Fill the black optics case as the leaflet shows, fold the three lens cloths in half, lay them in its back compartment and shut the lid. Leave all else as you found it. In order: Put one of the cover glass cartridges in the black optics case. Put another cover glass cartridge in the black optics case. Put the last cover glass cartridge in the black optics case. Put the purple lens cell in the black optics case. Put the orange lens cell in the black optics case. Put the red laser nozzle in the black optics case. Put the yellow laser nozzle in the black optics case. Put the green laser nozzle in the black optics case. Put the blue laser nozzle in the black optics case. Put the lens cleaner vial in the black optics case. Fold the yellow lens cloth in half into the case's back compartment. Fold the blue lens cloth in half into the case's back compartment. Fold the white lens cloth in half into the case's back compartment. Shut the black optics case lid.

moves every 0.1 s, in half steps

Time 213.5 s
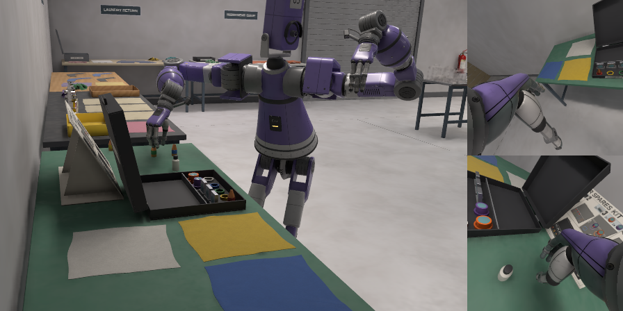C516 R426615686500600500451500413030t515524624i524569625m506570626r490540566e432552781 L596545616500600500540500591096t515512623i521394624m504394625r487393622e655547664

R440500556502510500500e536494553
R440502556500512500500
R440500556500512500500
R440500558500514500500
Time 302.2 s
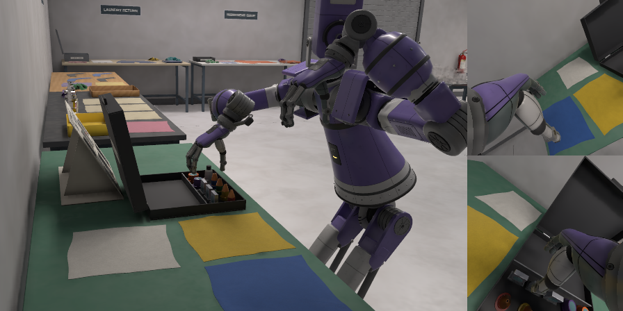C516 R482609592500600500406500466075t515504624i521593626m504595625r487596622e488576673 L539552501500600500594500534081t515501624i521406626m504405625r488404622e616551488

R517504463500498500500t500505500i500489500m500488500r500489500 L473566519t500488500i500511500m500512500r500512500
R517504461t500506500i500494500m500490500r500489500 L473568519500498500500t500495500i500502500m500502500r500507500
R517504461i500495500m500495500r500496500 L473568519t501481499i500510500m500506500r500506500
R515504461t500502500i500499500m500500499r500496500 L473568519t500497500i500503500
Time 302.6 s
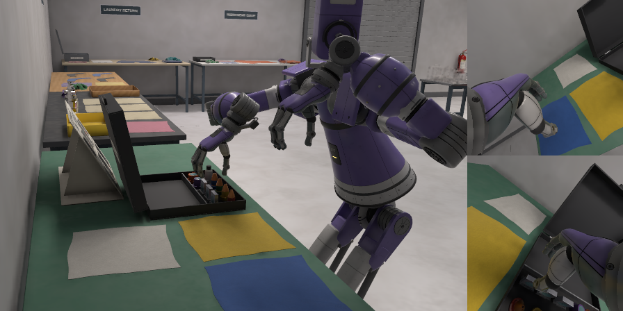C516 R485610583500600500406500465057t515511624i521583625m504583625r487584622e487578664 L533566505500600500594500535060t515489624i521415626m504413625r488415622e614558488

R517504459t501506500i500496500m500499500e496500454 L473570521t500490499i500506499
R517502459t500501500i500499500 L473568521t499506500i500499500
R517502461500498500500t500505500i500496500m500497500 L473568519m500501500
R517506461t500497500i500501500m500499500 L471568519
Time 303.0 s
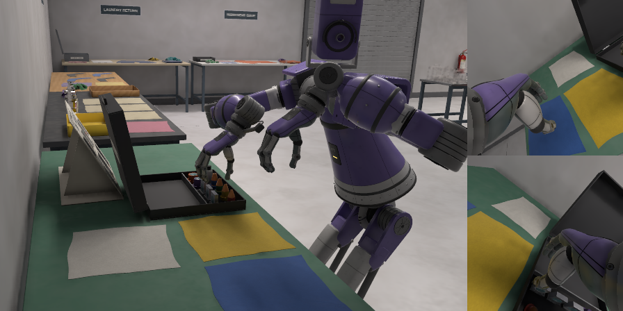C516 R489611575500600500407500464052t515514624i521580625m504582625r487582622e487578654 L527581509500600500594500535052t515486624i521419625m504418625r488417622e614560488

R517510463 L471568519500498502500i500499500
R513514468 L471568519e496410500
R511520472 L473568519e476392505
R509526476 L473568519e452408506
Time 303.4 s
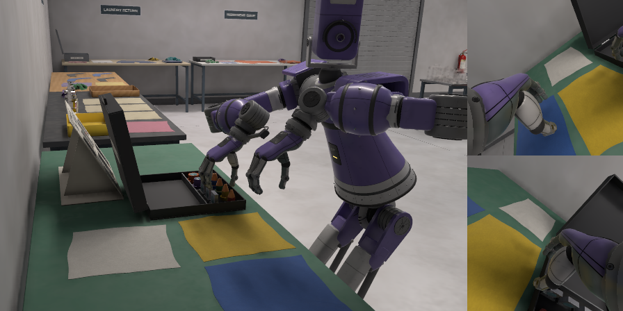C516 R492614568500600500407500464055t515512624i521581625m504582625r487582622e488580646 L521596513500600499593500536055t515488624i521418625m504418625r488417622e612542488

R507530480 L471568519e436442502
R507534484 L471568519e426466501
R505540486 L473570519e424484499
R506540488 L473568519e424498499
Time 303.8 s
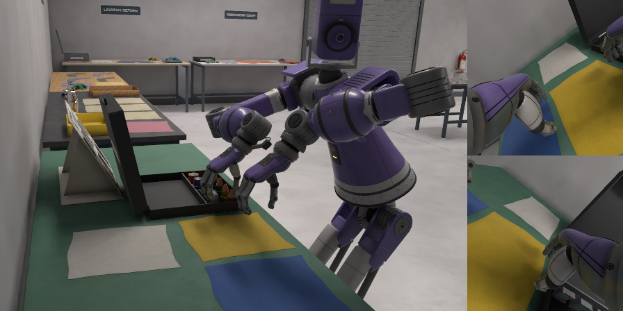C516 R493621564500600500407500464055t515512624i521581625m504582625r487582622e490584643 L515611517500600500593500536055t515488624i521418625m504418625r488417622e597532489

R504542490 L473570519e424512499
R502542494 L477570517
R502542496 L480572513
R500536498 L486562508
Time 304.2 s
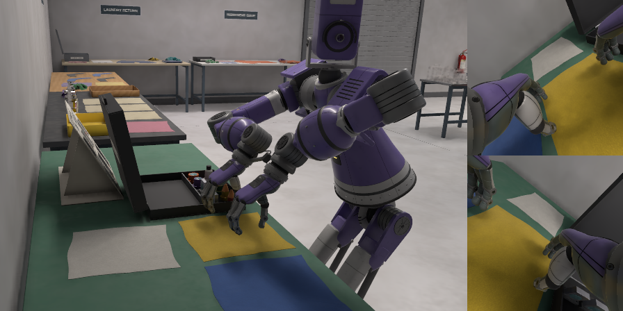C516 R494630562500600500407500464055t515512624i521581625m504582625r487582622e491588643 L510626521500600500593500536055t515488624i521418625m504418625r488417622e582536489

R500532500 L494554504
R500524502e502504504 L498542502
R502518502 L500530500
R500508500 L500516500
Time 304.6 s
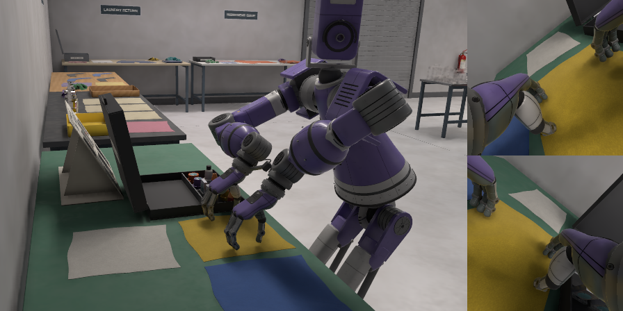C516 R494635562500600500407500464055t515512624i521581625m504582625r487582622e492590643 L509635521500600500593500536055t515488624i521418625m504418625r488417622e576541489

hold
hold
hold
R500502500 L500500500
R500504500 L500502500
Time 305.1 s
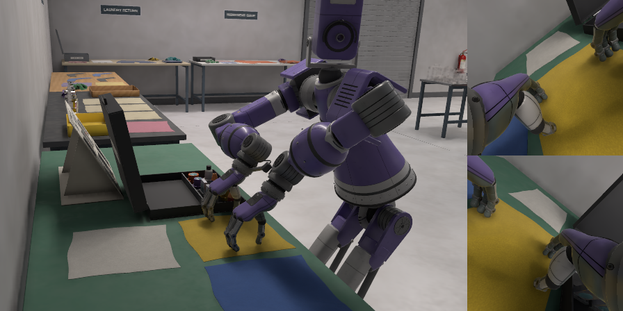C516 R494636562500600500407500464055t515512624i521581625m504582625r487582622e492590643 L509636521500600500593501536055t515488624i521418625m504418625r488417622e576542489

R500506500 L500506500
R500506500 L500506500
R500506500 L500506500
R500506500 L500506500
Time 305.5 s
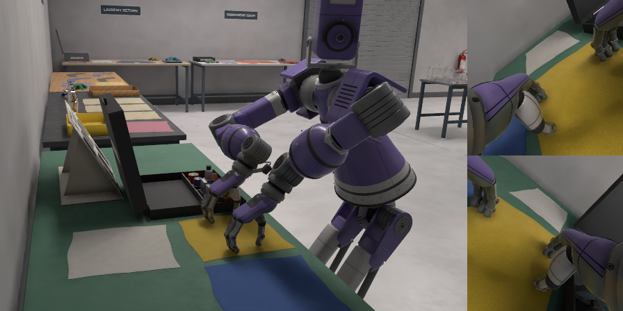C516 R494637562500600500407500464055t515512624i521581625m504582625r487582622e493590644 L509637521499600500593501536055t515488624i521418625m504418625r488417622e575542489

R500506500 L500506500
R500506500
L500506500
Lt501500500
hold
Ri500501500
hold
Rt500505500i500495500m500495500r500495500 Lt501495500i500505500m500505500r500505500
hold
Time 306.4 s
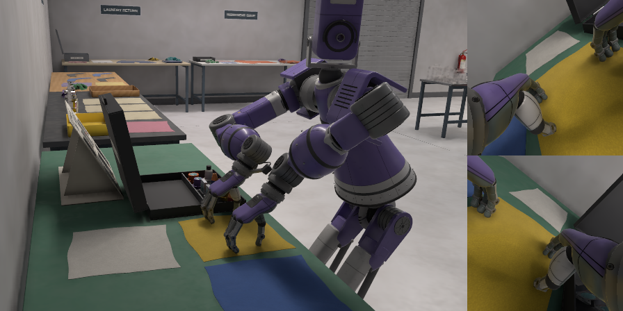C516 R494637562500600499407500464055t515512624i521581625m504581625r487581622e493591643 L509637521499600499593501536054t514488624i521419625m504419625r488418622e575543489

Rr500495500 Lr500505500
Rt500505500i500495500m500495500r500494500 Lt501495500i500505500m500505500r500505500
Ri500495500m500495500 Lm500505500r500505500
Rt500501500i500495500r500494500 Li500505500m500505500r500505500
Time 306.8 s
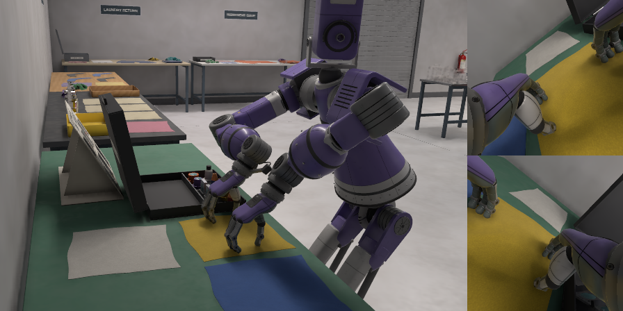C516 R494637562500600499407500464050t515512625i521576626m504578625r488574622e493591643 L509637521499600499593501536049t515486624i521421626m504423625r488425622e575543489

Ri500495500m500495500r500494500 Lt500495500i500505500m500505500r500505500
Ri500494500m500495500r500494500 Li500506500m500505500r500505500
Rt500501500m500495500r500494500 L504506500t500495500m500505500r500505500
Ri500493500m500495500r500494500 Lt500495500i500506500m500505500r500505500
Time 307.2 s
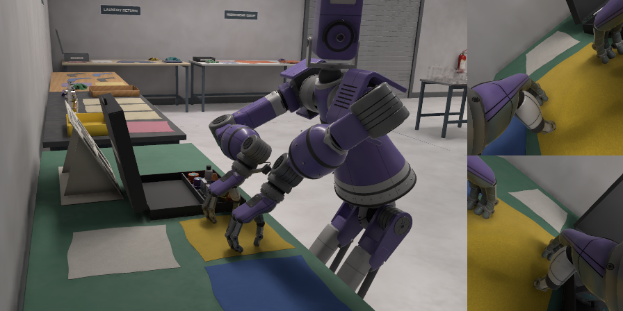C516 R493637562500600499407499464047t515512624i521573626m504574625r488567622e493591643 L509637521499600499593501536044t515484624i521424626m504427626r488431622e575543489

Ri500498499m500495500r500494500 Lt500495500i500507500m500506500r500505500
Rm500495500r500494500 Lt500495500i500507500r500505500
Ri500498499m500495500r500494500 L504506500t500495500i500508499m500506499r500505500
R502506502i500499500m500495500r500494500 Lt500495500i500504499m500506499r500505500
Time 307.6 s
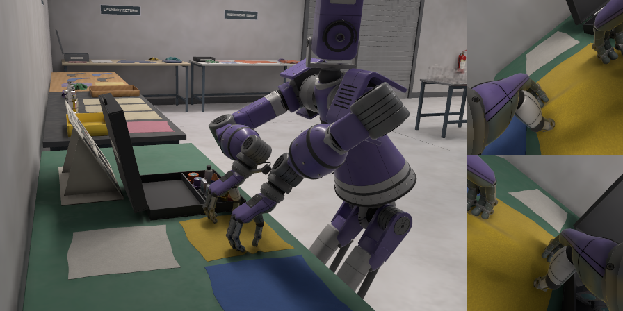C516 R493637562500600499407499464044t515512624i521572625m504570626r487559622e493591644 L509637521499600499593502536036t515480625i521426626m504432626r488437622e575543489

Rt501511499i500496499m500497499r500506499 Lt500494500m500506500r500505500
Rt502528495i500487497m501492497 Lt500494500m500505500r500505500
Rt504541487i499478493m501487495r500506500 L502506498t500494500m500505500r500505500
Rt504542485i499479493m501487496r500500501 Lt500494500m500501500r500505500
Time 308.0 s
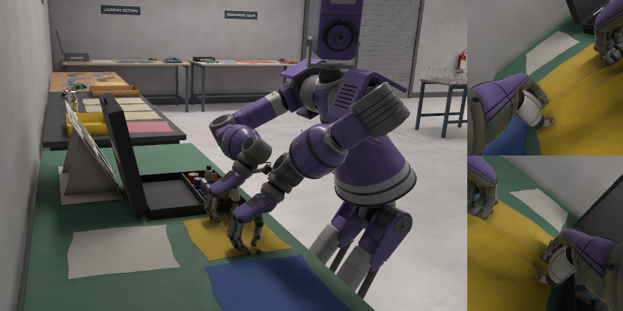C516 R494638562500600499407500464012t516534621i521560622m504563623r487564621e493591644 L509637521499600499594501535027t515475625i521430625m504436626r488443622e575543489

Rt503527488i499484494m500489497r500495500 Lt500493500r500505500
Rt502515494i500486496m500492499r500494500 Lt500493500m500499500r500505500
R500506500t502514494i500484495m500493499r500493500 Lt500492499r500506500
Rt502516492i500482493m500492498r500494500 Lt500495499m500501500r500503500
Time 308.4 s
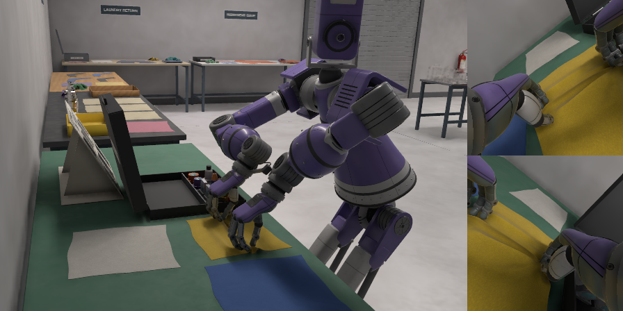C516 R494637562500600499407500464000t517547617i520555623m505554622r487558622e493591644 L510637522499600500593501535024t515472625i521430625m504436626r487449622e575542489

Rt502518491i500481492m500491498r500494500 Lt502481494i500509498m500505498r500490499
Rt503520490i501480492m500491498r500495500 Lt504467486i500518495m500509496
R500506502i503480492m501491497r500496500 L498504496t506457478i500523492m501512495
Rt504522488i502479491m501490496r500496500 Lt504472484
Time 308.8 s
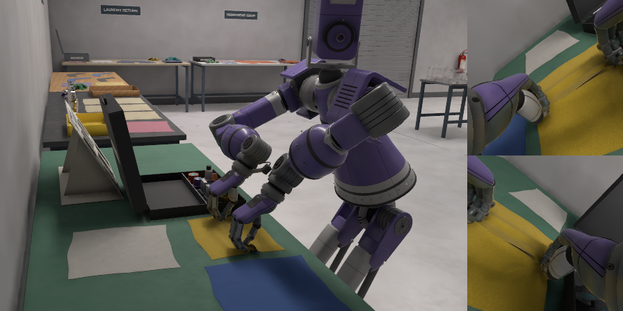C516 R493637562500600499407500464000t516547619i520554624m504551623r487552622e493591644 L509637521500600500593501536000t517451619i521439623m504441623r487440621e575543489

Rt503523487i499478490m501489496r500496500 L502504498t503478487r500500501
R502506500t503524487 Lt502481489i498515494m500510496r500502500
Ri499477489m501489495r500497499 Lt502481488i498516494
Rt504526486m501489495 Lt502480488m500511496r500502500
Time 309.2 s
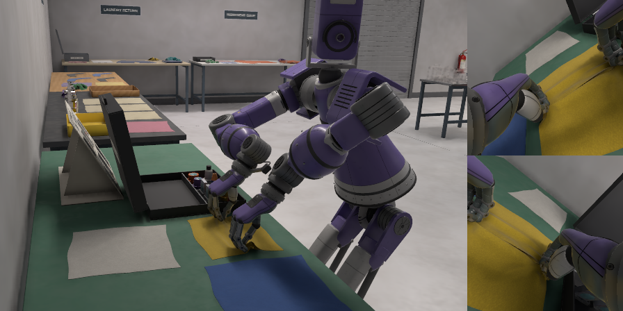C516 R493637562500600499407499464000t517546620i521553625m505550624r487548622e493590644 L509637521499600500594501535000t517447618i520440623m504442624r487441621e575543488

Rt503526485i498477488m500488494 L502506498500498498500i500517494m501511496r500502500
R504506500 Lt503480488i500517493
Rt502527484i497476488 Lt503480488m501511496r500502500
Rt504526485i498475488m502490495 Li498519493r500502500
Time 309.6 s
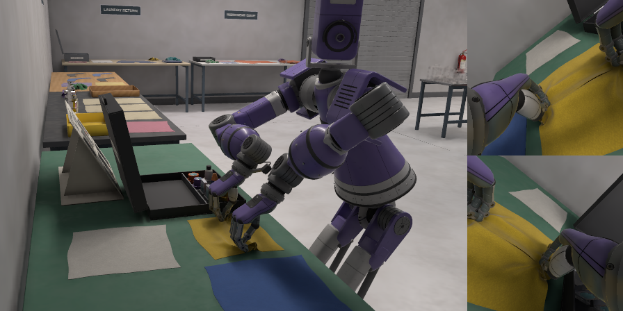C516 R494637562500600500407500464000t515549619i521553625m504543622r487547621e493591644 L509637521499600499593501536000t517444617i522440624m504448622r487443621e575543489

Lt503482489
R500500500t505525485i497474487 L500500500500500500500t498516508i499498502m500497503r500502500
Lt499512508i500502501m500500503r500505500
Rm501493497 Li501503501
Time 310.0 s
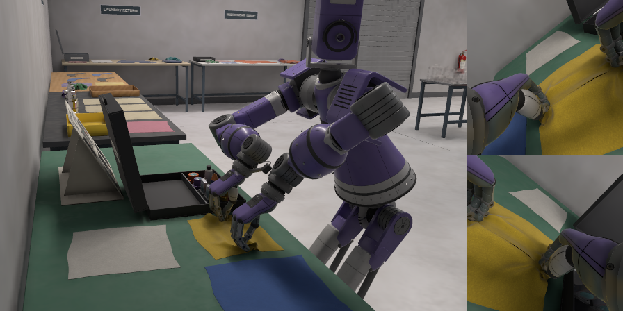C516 R494637562500600500407500464000t515549620i521553626m504543622r487547621e493591644 L509637521499600499593501536000t516449621i521439625m504448624r487446622e575543489

Rt505526484m501493496 Lt499505503i500505500m500503501r500505500
Lt499502501i500506499m500504500r500505500
Ri497473487 Li500507499
Lt499501501i500508499
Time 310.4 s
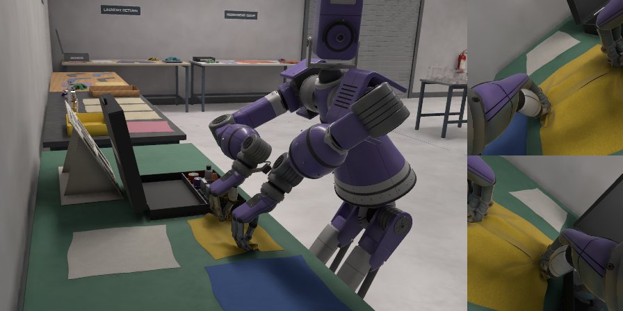C516 R494637562500600500407500464000t516548620i522553626m505542622r487547621e493590644 L509637521499600499593501536000t516452624i521442626m504451626r487452622e575543489

R500498500i497473486 L502502500i500508499
R500496500t505528484i497472486m501493496 L502498500i500509499
R500492500 L502496502i499510497
R500488498t505528483 L502492500t500486495i498513495m500504498
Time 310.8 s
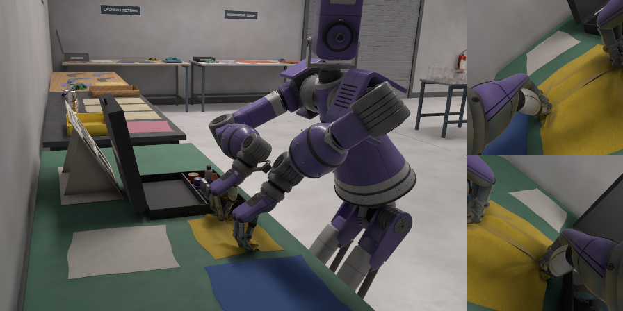C516 R494636563500600500407500464000t515548621i521552626m504542623r487547621e493590644 L509636521499600500593501536000t516454625i522446627m504453625r487453622e576542489

R500486498t505529482 L500486500t503470486i497520491m501509495
R500486500 L500484500t506456474i497526486m501512493
R500486500 L500486500
R500488500 L500488500
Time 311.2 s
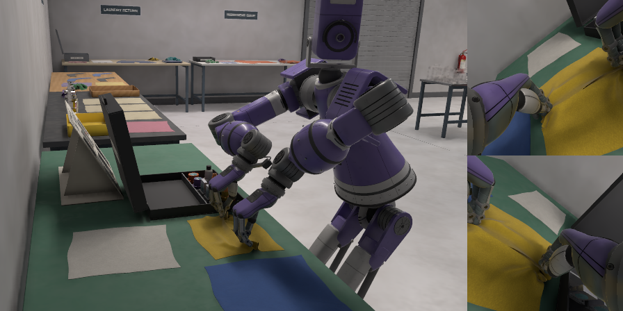C516 R494633562500600500407500464000t515549621i521552626m504542623r487547621e492589643 L509633521499600499593501536000t516450624i523446627m505454625r487453622e577540489

R500490500t504521489i498479490m501500498r500504500 L500488500t505462476
R500492500 L500492500t506463477
R500494500t504522488m500499497 L500494500i496527486
R500496500
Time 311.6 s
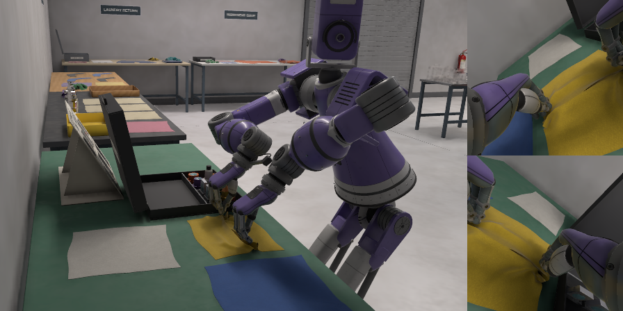C516 R494631562500600500407500464000t516549621i520555627m505544622r487550621e492588643 L509631521499600499593501536000t515449623i523446627m504455624r487453622e578539489

Rt502513492i499482492m499499499 Lt500508501i498504499m500495501r500496500
Rt501504496i500487495m500502501 L500500500t499509500i499503499m499495501
Rt500496500i502493498m500504503 Lt499509500i500503499r500497500
Rt500492501i503496499m500506503 Lt499504500i500505499
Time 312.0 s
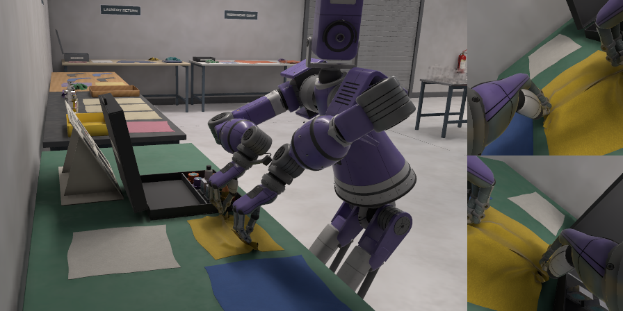C516 R494631562500600500407500464000t515548620i521554626m504544622r487551621e492588643 L509631521499600499593501536000t515454623i522445627m504454623r487449622e578539489

Rt499492502 Lt499500500i500505499m499496502
Lt499499499
Rt499497501m500501501
Rt500507497i499494498m500498499 Lt499500499
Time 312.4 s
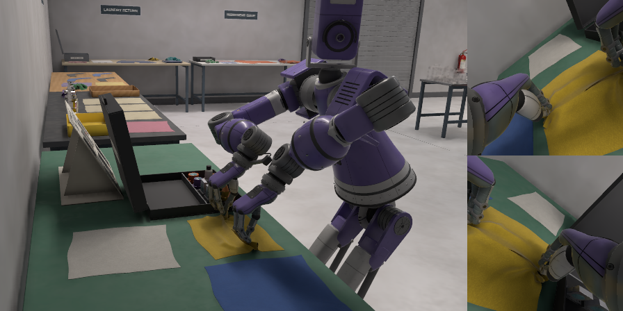C516 R494631562500600500407500464000t515540622i522551626m504550625r487551621e492588643 L509631521499600499593501536000t515455623i523448626m503452625r487449622e578539489

Rt502521491i498486495m501493497 Lt500499499
Rt502516494i499491497m501498498r500503501 Lt500502500i501498501m500496501r500497501
R500502500t501495500i500507501m500512501r500513502 L500502500t499513501i501487502m499488501r500490501
R500504500t500475502i500524502m499523501r500524501 L500504500t499525501i501479502m498476501r500479501
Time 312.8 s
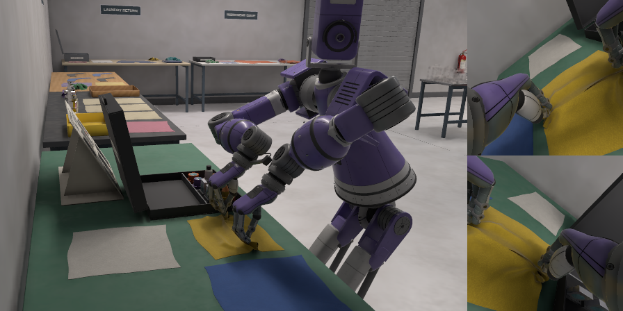C516 R494631562500600500407500464000t514544620i523550626m504551625r487554622e492588643 L509631521499600499593501536000t514459623i523445627m503447626r487446622e578539489

R498504500t500469502i500528501m500526502 L498504498t500526501i500478501m500475501r500476500
R498506500t500476502i500524500m500517500r501511499 L498504498i499481499m501483499r500484499
R498508498t500489501m500509499r500507499 L498506500i498492498m502493499r500492499
R498508498i499504499m500503499 L498508500t501502500r500497499
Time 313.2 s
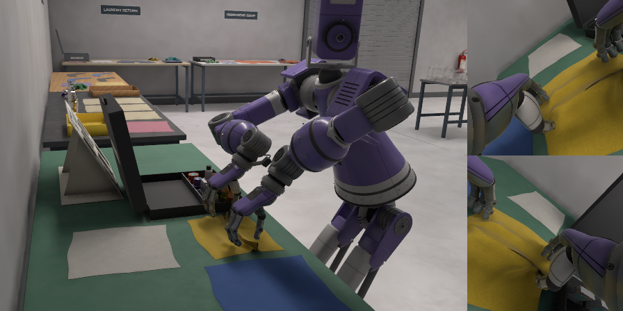C516 R493632562500600500407500464046t514516623i523578627m504576625r488574622e492589643 L509632521499600500593501536047t514484624i522422627m503423625r487424622e577540489

R500506498t500500501i499500499 L498506500
R500508500 L500506500
R500508500 L500506500t500499501i499501499
R498508500 L498508498
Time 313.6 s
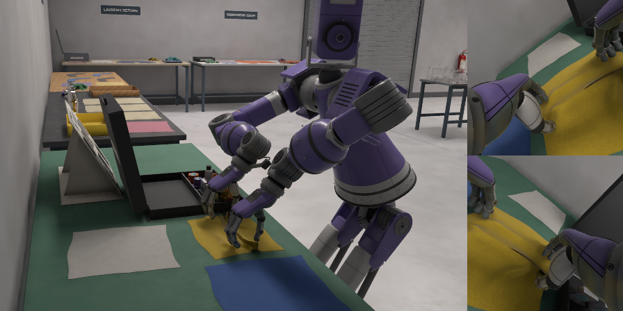C516 R493634562500600500407500464047t514515624i522578626m504577625r487578622e492590643 L509634521499600499593501536046t515484624i521422626m504423625r487422621e577541489

R498506500t501501500i499499499 L498506498
R498506500 L498506500502500498500
R498508500 L500508500
R498508498t500500501 L500508500
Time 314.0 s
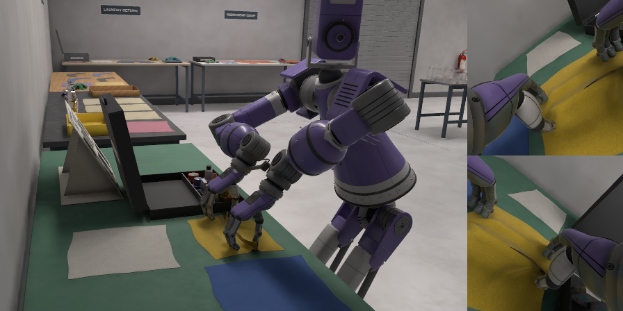C516 R493635562500600500407500464046t515516624i521577625m504577625r487578622e493590644 L509635521500600500593500536045t515484625i521423625m504423625r487422621e576541489

R498506498
L498502500
R500504500 L498504500
hold
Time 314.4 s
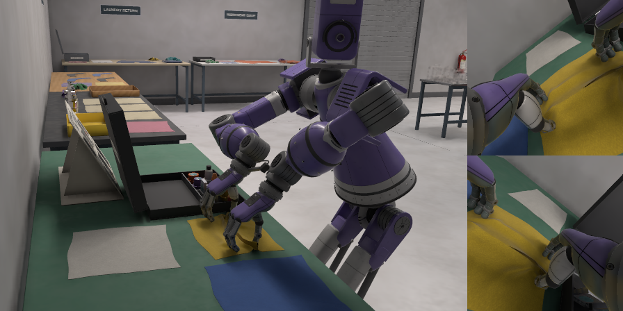C516 R492636562500600500407500464046t515516625i521577625m504577625r487578622e493591643 L508636521500600500593500536045t515484625i521423625m504423625r487422621e575542489

hold
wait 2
R500502500 L500502498
R500504500 L500504498
R500506500 L502506500
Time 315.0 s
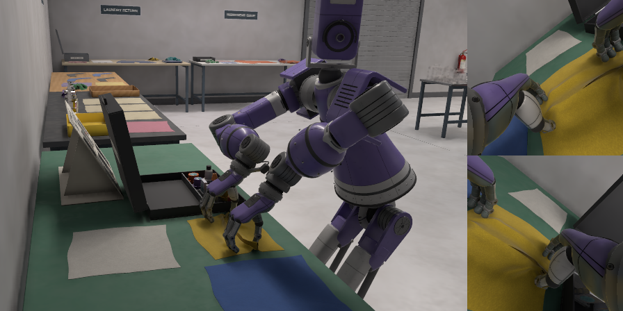C516 R492637562500600500407500464046t515516625i521577625m504577625r487578622e493591644 L508637521500600500593500536045t515484625i521423625m504423625r487422621e575542489

R500506500 L500506502
R500506500
L502506500
Rt500501499
hold
Lt501500499i501499500
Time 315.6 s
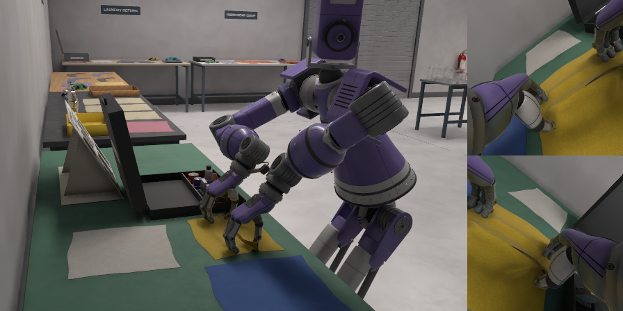C516 R492637562500600500407500464046t515516624i521577625m504577625r487578622e493591644 L508637521500600500593500536045t515484625i521423625m504423625r487422621e575542489

Rt501500500i500501500m500502500r500501500 Lm501499500
Rt501494500i500508500m500508500r500507500 Lt501507499i501493500m501493500r500494500
Rt501486500i501516500m501516500r500512500 Lt501513500i501485500m501485500r500489500
Rt501478500i501523499m501523500r500516500 L500504502t500517501i501477500m501477500r500484500
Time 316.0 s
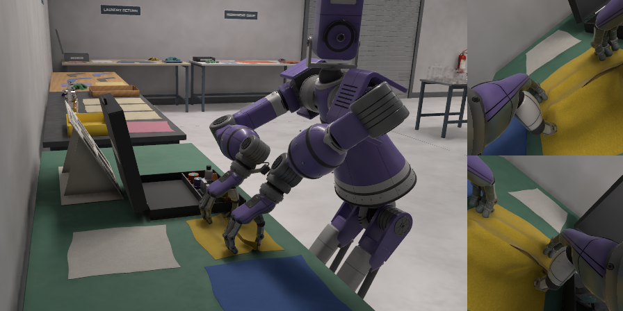C516 R493637562500600500407500464063t515509624i521587625m504586625r487587622e493591644 L509637521500600500593500536060t516492624i521418625m505416625r487414622e575542489

Rt500472498i501527497m501528499r500517500 L498504500t500517501i501470498m501471499r500483500
R498506500t500472494i500523495m501531497r500516500 Lt499517499i500472495m500469497r500483500
Rt500488497i500507499m500527496r500512500 Lt500512498i499487496m500472496r500490500
R498504500t500501500i499498501m500518496 Lt500509497i499500500m499482495r500493500
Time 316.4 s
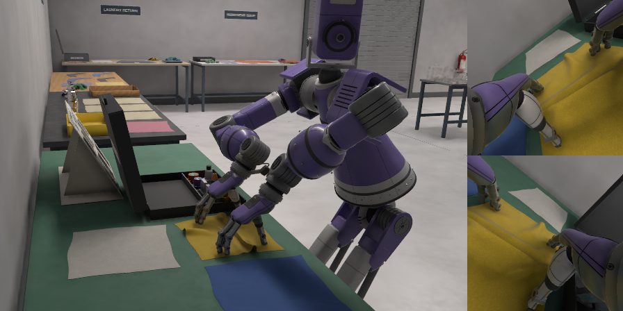C516 R492638562500600500407500464096t516481621i521611622m505619622r487606622e493591644 L508638521500600500593500536096t515510624i521388622m505381622r487396622e575543489

R498500500500500500500i500494502m499503499 Lt500506498i500506502m499504501
R500500500t500505502m499489503 L500502500m499513504
R500504500i500497501m499485504 L500502500t500501500i500503501m500514504
R500506500t500502501 L500504500t500498501m500509503
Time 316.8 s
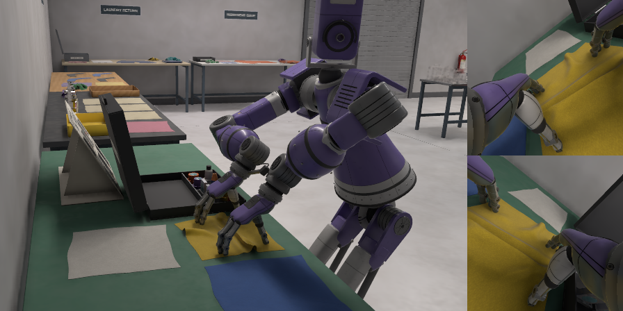C516 R492638562500600499407499464096t515486622i521606624m504614623r487607622e493591644 L508638521500600500593500536096t515515622i521394624m504387624r487393622e574543489

Rm500491502 L502506500t500497501m500509502
Rm500491502 Lm500510503
Rt500503501m500490502 Lm500511502
Rm500489503 Lm500512502
Rm500488503 Lm500513502
Rt499504501m500488503 Lm500513502
R504506502m500487502 Lt500498501m500513503
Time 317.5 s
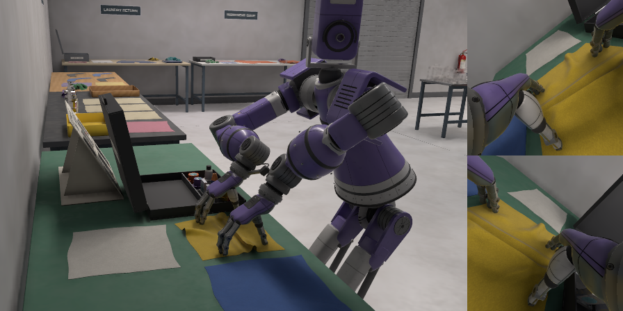C516 R492638562499600499407498464096t515487623i521605624m504610624r487607622e493591644 L508638521499600500593501536096t515513623i521394624m504390624r487393622e574543489

Ri500501500 Lm500513503
Rt500503501m500487502 Lt500497501
Lm500513502
Rm501488502 Lm500513502
